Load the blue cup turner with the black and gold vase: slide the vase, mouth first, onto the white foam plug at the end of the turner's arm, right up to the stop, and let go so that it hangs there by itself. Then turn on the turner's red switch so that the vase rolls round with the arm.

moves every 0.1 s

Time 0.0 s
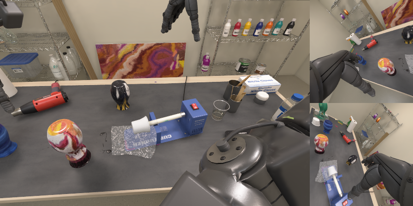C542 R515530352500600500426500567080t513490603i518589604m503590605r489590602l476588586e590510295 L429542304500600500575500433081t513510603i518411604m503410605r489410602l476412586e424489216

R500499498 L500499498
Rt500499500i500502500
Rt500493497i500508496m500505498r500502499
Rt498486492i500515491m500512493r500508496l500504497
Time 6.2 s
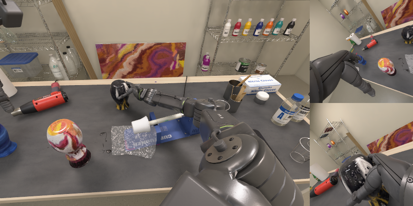C542 R453622412403525499498498600080t512478596i518601598m503602598r490597598l476593582e544590338 L430541304500600500575500433081t513510603i518411604m503410605r489410602l476412586e425489215

Rt500503502i500500499m500495503r500496503l500496503
Rt500504502i500501499m500495503r500496503l500495503
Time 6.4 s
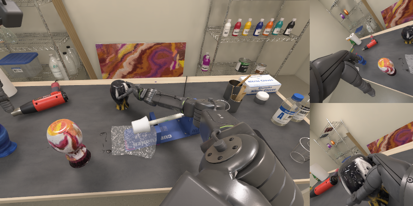C542 R453622412403525499498498600080t512479598i518600598m503599600r490596599l476591584e544590338 L430541304500600500575500433081t513510603i518411604m503410605r489410602l476412586e425489215

Rt500504502m500495503r500495503l500495503
Rt500504502m500495503r500500499
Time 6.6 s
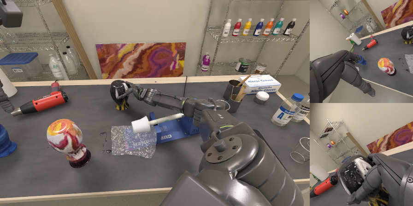C542 R453622412403525499498498600080t512482599i518601597m503596602r490594600l476587586e545590338 L430541304500600500575500433081t513510603i518411604m503410605r489410602l476412586e425489215

Rt500503502m500496503r500501499
Rt500503502m500495503
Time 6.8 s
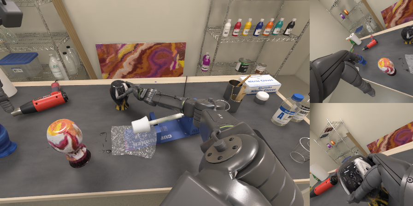C542 R453622412403525499498498600080t512484600i518601597m503595603r490595599l476587586e545590338 L430541304500600500575500433081t513510603i518411604m503410605r489410602l476412586e425489215

Rt500503502m500500499
Rt501518504i500490504m500494500r500497501l500503498
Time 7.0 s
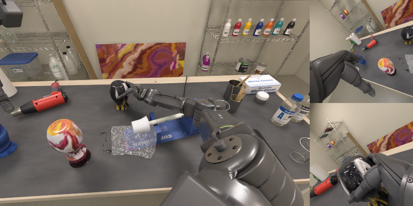C542 R453622412403525499498498600080t512484601i518601597m503595603r490596599l476587586e544590338 L430541304500600500575500433081t513510603i518411604m503410605r489410602l476412586e425489215

Rt502540504i499479507m500487501r500494502
Rt503556497i499471506m500480502r500492502
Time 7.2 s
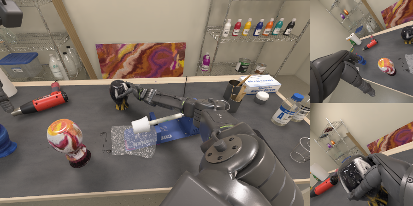C542 R453622412403525499498498600080t513489602i517595600m503595603r489594600l476589585e545590338 L430541304500600500575500433081t513510603i518411604m503410605r489410602l476412586e425489215

Ri499475505m500478502r500491503
Rt502554495i500475505m500477502l500499501
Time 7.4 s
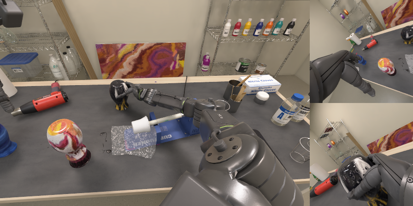C542 R453622412403525499498498600080t514489602i517594600m503594603r489594600l476589584e544590338 L430541304500600500575500433081t513510603i518411604m503410605r489410602l476412586e425489215

Rt501554495m501477502
hold
Rt500554495r501491502
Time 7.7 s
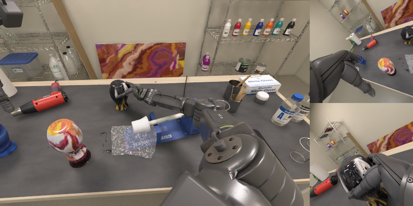C542 R453622412403525499498498600080t514489603i517595600m503594603r489594600l476588585e544590338 L430541304500600500575500433081t513510603i518411604m503410605r489410602l476412586e425489215

R500497498
R500488498502500500500
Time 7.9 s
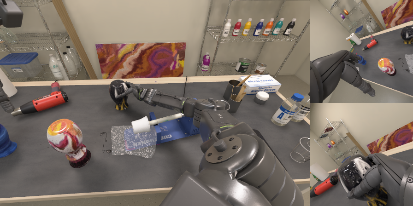C542 R453621412403525499498498600080t514490603i517595600m503595603r489594600l476588585e545590338 L430541304500600500575500433081t513510603i518411604m503410605r489410602l476412586e425489215

R499477496505500499500t499553495
R497467490511499496500
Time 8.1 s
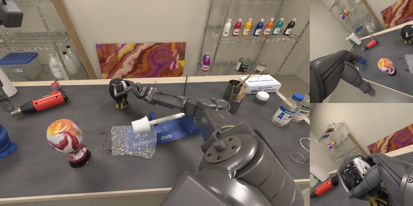C542 R453618411403526500498495600080t513490603i517596599m503595603r489595599l476588585e546590337 L430541304500600500575500433081t513510603i518411604m503410605r489410602l476412586e425489215

R496462483517499493500
R494464475523500489500t499552494m501475502
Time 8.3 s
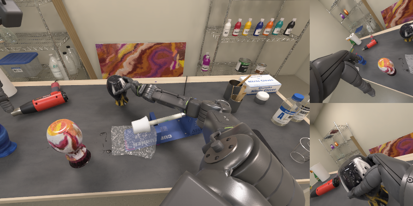C542 R452611409405531502497484599080t513491603i517596599m503596603r489595599l476588585e548591336 L430541304500600500575500433081t513510603i518411604m503410605r489410602l476412586e425489215

R493469470527502486500
R492476465528504484500
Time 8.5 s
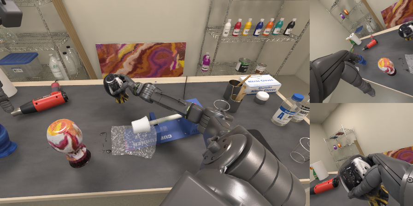C542 R450607404408539509496468595080t512491603i517596599m503596603r489595599l476588585e550596332 L430541304500600500575500433081t513510603i518411604m503410605r489410602l476412586e425489215

R493480463527505483500e498531475
R492485459526507482500t499551495i500473505m501474502e496528475
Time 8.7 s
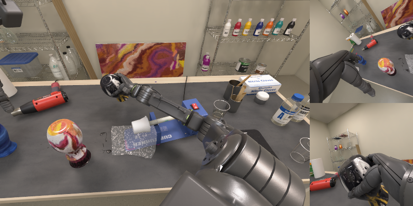C542 R449604398414547519495454589080t512491603i517596599m503596603r489595599l476588585e550602328 L430542304500600500575500433081t513510603i518411604m503410605r489410602l476412586e425489215

R491488456525508481500e494526476
R491491452524510480500e490525477
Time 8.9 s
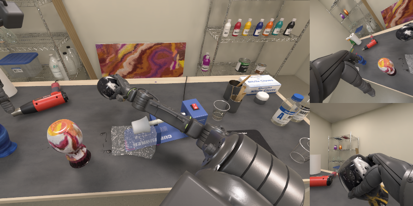C542 R448603391421553531493442581080t512491603i517596599m503596603r489595599l476588585e549607323 L430542304500600500575500433081t513510603i518411604m503410605r489410602l476412586e425489215

R490494450523511480500e487524477
R490497447521513479500e483523477
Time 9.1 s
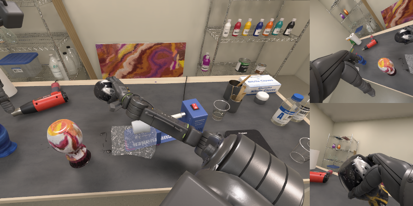C542 R447602383431557544491432573080t512491603i517596599m503596603r489595599l476588585e548611319 L430542304500600500575500433081t513510603i518411604m503410605r489410602l476412586e425489215

R489500445520514479500e479523476
R490504443518516478500e474523473
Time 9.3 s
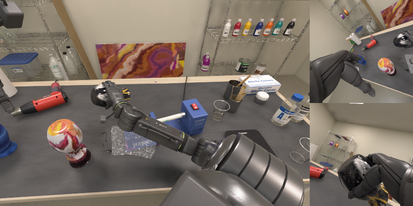C542 R446602374443559557488425565080t512491603i517596599m503596603r489595599l476588585e545615315 L430542304500600500575500433081t513510603i518411604m503410605r489410602l476412586e425489215

R490509442517517478500t499550495m501473502r501489503e471523470
R491514440516518479500e468524463
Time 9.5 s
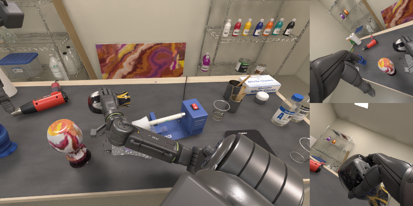C542 R445604365458559569485421559080t512491603i517596599m503596603r489595599l476588585e540620310 L430542304500600500575500433081t513510603i518411604m503410605r489410602l476412586e425489215

R492520439515519480500e465527448
R495528442512518481500e467526434
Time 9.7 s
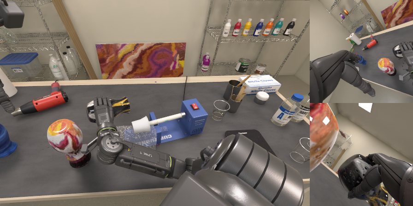C542 R445608355474557578482418554080t512491603i517596599m503596603r489595599l476588585e534624302 L430542304500600500575500433081t513510603i518411604m503410605r489410602l476412586e425489216

R497534447510517484500e475519438
R500537458507513488500
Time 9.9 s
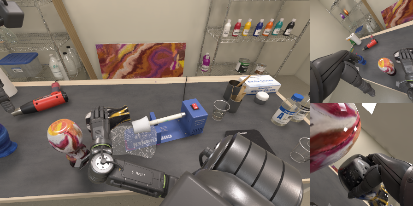C542 R446614347488554583480417552080t512491603i517596599m503596603r489595599l476588585e530628290 L430542304500600500575500433081t513510603i518411604m503410605r489410602l476412586e425489216

R501538469505508492500t498549495r501488503
R502533480502504495500
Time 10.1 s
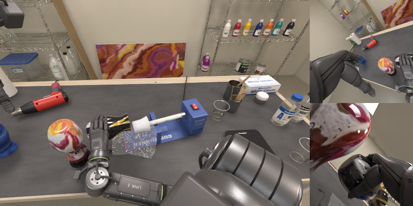C542 R446621343494552585479416550080t512491603i517596599m503596603r489595599l476588585e529629285 L430542304500600500575500433081t513510603i518411604m503410605r489410602l476412586e425489216

R503526487501502497500e501502486
R502515493e500502489
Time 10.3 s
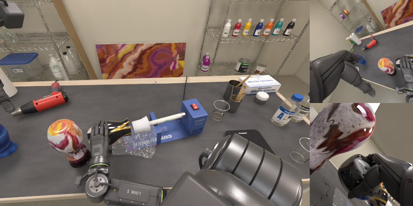C542 R447625341496552585478416550080t512491603i517596599m503596603r489595599l476588585e529630282 L430542304500600500575500433081t513510603i518411604m503410605r489410602l476412586e425489216

R501506496
hold
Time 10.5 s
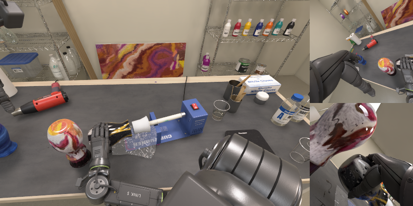C542 R447626340496552585478416550080t512491603i517596599m503596603r489595599l476588585e529630281 L430542304500600500575500433081t513510603i518411604m503410605r489410602l476412586e425489216

Rt498548496m501472502
hold
R501499499
R504500500
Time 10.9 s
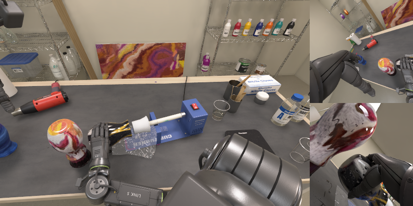C542 R447626340496552585478416550080t512491603i517596599m503596603r489595599l476588585e529630281 L430542304500600500575500433081t513510603i518411604m503410605r489410602l476412586e425489216

R508501502
R512501503
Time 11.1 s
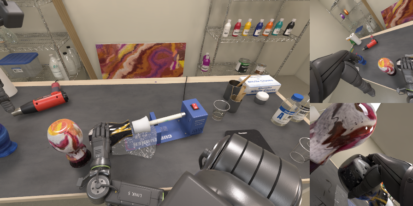C542 R448626341496552585478416550080t512491603i517596599m503596603r489595599l476588585e530630281 L430542304500600500575500433081t513510603i518411604m503410605r489410602l476412586e425489216

R514500504500501500500
R517499505r501487504
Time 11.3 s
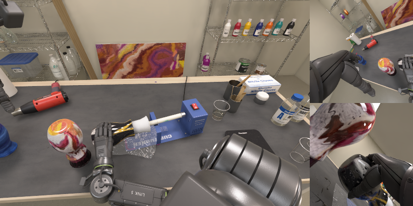C542 R450627342496552585478416550080t512490603i517596599m503596603r489595599l476588585e532630281 L430542304500600500575500433081t513510603i518411604m503410605r489410602l476412586e425489216

R519498506
R520499506
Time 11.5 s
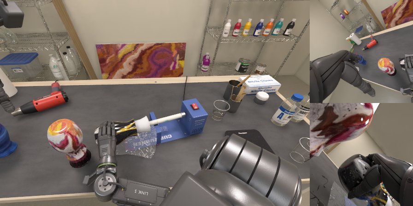C542 R453627343497553585478417551080t512490603i517596599m503595603r490595600l476588585e535630281 L430542304500600500575500433081t513510603i518411604m503410605r489410602l476412586e425489216

R520498506r501486504e518498498
R520499506e517499495
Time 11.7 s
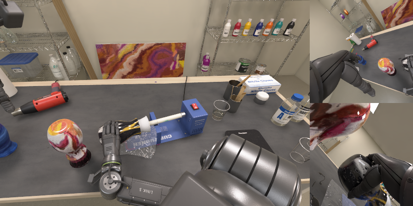C542 R457627344497553585478417551080t513490603i517596599m503595603r490594600l476588585e538629281 L430542304500600500575500433081t513510603i518411604m503410605r489410602l476412586e425489216

R519498505e515499492
R516499504m501472502r501485504e513499493
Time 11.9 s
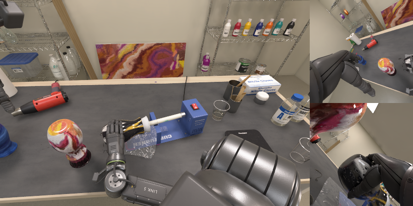C542 R460627345497553585478417551080t513490603i517595599m503595603r490594600l476588585e541629280 L430542304500600500575500433081t513510603i518411604m503410605r489410602l476412586e425489216

R514498503
R511499503
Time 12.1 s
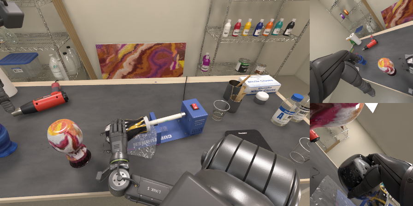C542 R462627346497552585478417551080t513490603i517595599m503595603r490594600l476588585e543629279 L430542304500600500575500433081t513510603i518411604m503410605r489410602l476412586e425489216

R509499502
hold
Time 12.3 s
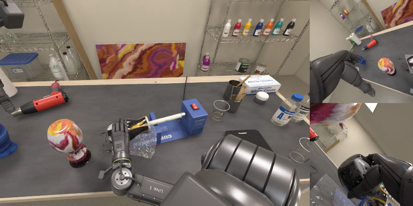C542 R464627347497552585479416551080t513490603i517595599m503595603r490594600l476588585e545629279 L430542304500600500575500433081t513510603i518411604m503410605r489410602l476412586e425489216

Ri501473505m501471502r501484504
hold
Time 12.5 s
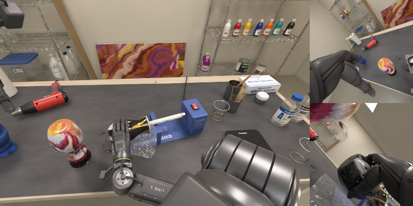C542 R465627347497552585478416551080t514490603i518595600m504595604r490594601l476588585e545629279 L430542304500600500575500433081t513510603i518411604m503410605r489410602l476412586e425489216

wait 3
Lt500501500i500499500
Lt500506498i500493497m500496498r500498499
Lt499513493i500486492m500490494r500493496l500496497
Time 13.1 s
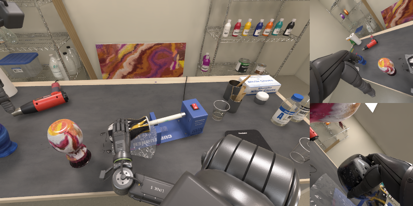C542 R465627347497552585478416551080t514490603i518595600m504595604r490594601l476588585e545629279 L430542304500600500575500433081t513512603i518410604m503410605r489410602l476412586e425489216

Lt500517489i500482488m500484490r500489493l499492495
Lt499515489i500485488m500484489r500483488l498486488
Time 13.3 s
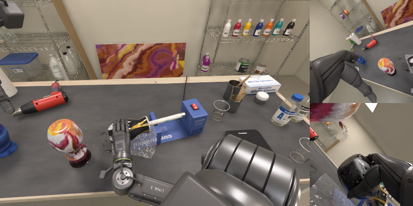C542 R465627347497552585478416551080t514490603i518595600m504595604r490594601l476588585e545629279 L430542304500600500575500433081t512523597i518400599m503401600r489404598l477410584e425489216

Lt499509492m500489492l498485486
Lm500494495r500491493
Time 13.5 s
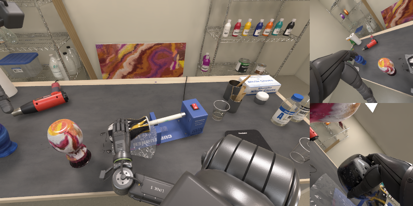C542 R465627347497552585478416551080t514490603i518595600m504595604r490594601l476588585e545629279 L430542304500600500575500433081t512530591i518392592m503392593r489393591l475400576e425489216

Ll499495494
hold
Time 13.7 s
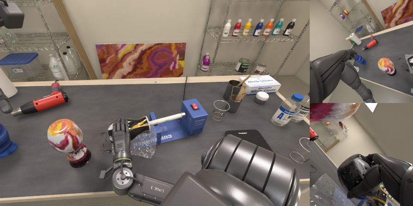C542 R465627347497552585478416551080t514490603i518595600m504595604r490594601l476588585e545629279 L430542304500600500575500433081t511531589i518390590m503390591r489390588l474395570e425489216

R501499499t497525502i500487504m500485502r500492502 Lr500499499
Rt499500500i500500501m500500501r500500501
Rt500499500i500501500m500501500r500501499l500501499
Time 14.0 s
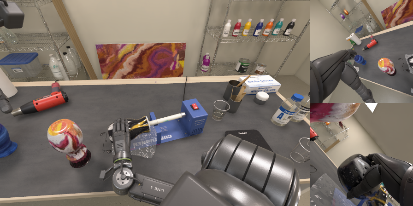C542 R465627347497552585478416551080t514488603i518597599m504597604r490595601l476588585e545629279 L430542304500600500575500433081t511531589i518390590m503389591r489389588l474395570e425489216

Rt499499500i500501499m500501499r500501499l500502499
Rt500499500i500502498m500502498r500502498l500503498
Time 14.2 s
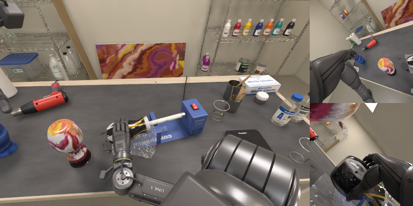C542 R465627347497552585478416550080t514486602i518597599m504596603r490595600l476590584e545629279 L430542304500600500575500433081t511531589i518390590m503389591r489389588l474395570e425489216

Ri500503497m500503497r500503498l500503498
Rt499494497i500510493m500507495r500507495l501505496
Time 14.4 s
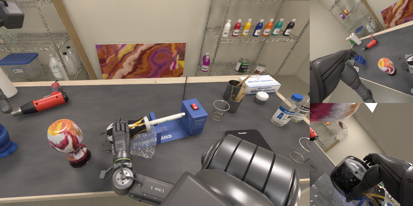C542 R465627347497552585479416551080t514485602i518599597m504598601r490597598l476590584e545629279 L429542304500600500575500433081t511531589i518390590m503389591r489389587l474395570e425489216

Rt503488492i499510493m500506495r500507495l500509493
Rt498489491m500502498r500504497l500507494
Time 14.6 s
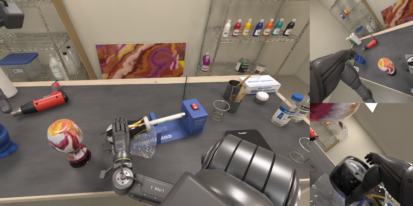C542 R465627347497552585478416551080t515477597i518607592m504603598r490602595l477596580e545629279 L429542304500600500575500433081t511531589i518390590m503389591r489389587l474395570e425489216

Rt497496496i500502499
Rt498502500i500499501
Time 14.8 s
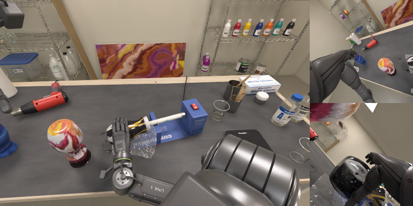C542 R465627347497552585478416551080t512475595i518608591m504602598r490603595l477597579e545629279 L430542304500600500575500433081t511531589i518390590m503389591r489389587l474395570e425489216

Rt500503502i500497503
Ri500496503
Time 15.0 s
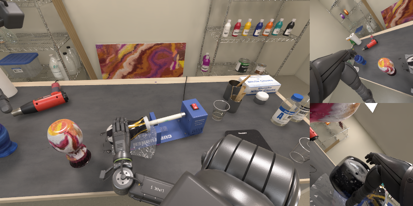C542 R465627347497552585478416551080t513477596i518606593m504602598r490603595l477597579e545629279 L430542304500600500575500433081t511531589i518390590m503389591r489389587l474395570e425489216

Rt500501501i500496504
Ri500496503
